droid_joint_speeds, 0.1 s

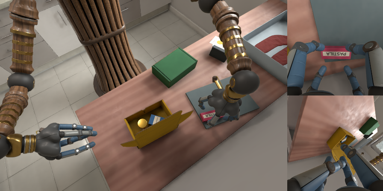R joints 54 46 -50 90 86 -99 -62, 718 -275 956, 9 74 -67, 8 67 74, 0, tips 0 29 159, 32 5 190, -1 36 190, -32 4 189. L joints 35 76 -86 62 76 -87 -31, 847 311 853, -1 0 -100, -54 84 1, 90, tips 0 55 179, 55 0 179, 0 -55 179, -55 0 179. Torso joints 302. Base. Camera 960 -72 1575, -45 14 -89, 43 90 -8

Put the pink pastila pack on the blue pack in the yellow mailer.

[0.00, 0.00, 0.00, 0.01, 0.00, 0.00, 0.00, 1.00, 0.000, 0.000, 0.000, 0.000, 0.000, 0.000, 0.000, 0.000, 0.000, 0.000, 0.000, 0.000, -0.03, -0.13, -0.03, -0.10, -0.10, 0.11, -0.05, 0.57, 0.000, -0.025, 0.000, -0.025, 0.000, 0.000, 0.000, 0.030, 0.000, 0.025, 0.000, 0.000, 0.000, 0.000, 0.000, 0.00]
